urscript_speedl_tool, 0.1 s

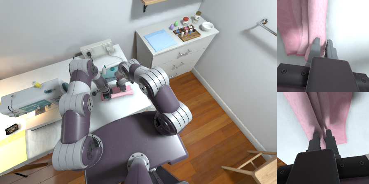R -131 872 464, 0 100 0, -18 0 98, 16. L -247 871 389, 1 100 0, 17 -1 -98, 16. Base. Camera 924, 0 89 45, 100 0 0

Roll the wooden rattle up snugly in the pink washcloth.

speedl(in_tool([-0.006, -0.186, -0.009, 0.00, 0.00, 0.00]), a=5) # right
rq_move(211) # right
speedl(in_tool([-0.008, -0.004, 0.017, 0.00, 0.00, 0.00]), a=5) # left
rq_move(212) # left
set_base([0.000, 0.000, 0.00])
